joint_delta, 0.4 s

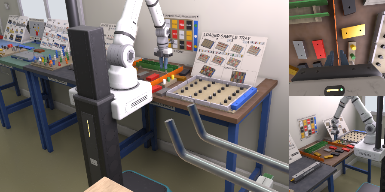R joints -6 28 123 0 29 8, 494 45 91, 0 0 -100, -3 -100 0, 20. Torso joints 555. Base. Camera -989 -978 673, 71 58 -40, 61 -79 -6

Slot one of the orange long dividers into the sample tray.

R501508501500490499500 B500500500
